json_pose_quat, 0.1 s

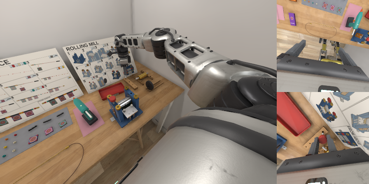R 600 -346 83, 0 0 -100, 86 -51 0, 26. L 343 207 351, 0 0 -100, 0 -100 0, 110. Base. Head -40 46. Camera 102 -52 465, 53 -45 -72, -64 -77 0
{"right": {"position": [0.600, -0.346, 0.083], "rotation": [0.001, -0.869, -0.495, 0.002], "gripper": 0.026}, "left": {"position": [0.343, 0.207, 0.351], "rotation": [0.000, -1.000, -0.001, 0.000], "gripper": 0.110}, "base": [0.000, 0.000, 0.000], "head": [-0.699, 0.804]}

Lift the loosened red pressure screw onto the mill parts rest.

{"right": {"position": [0.600, -0.345, 0.080], "rotation": [-0.001, -0.867, -0.498, 0.002], "gripper": 0.000}}
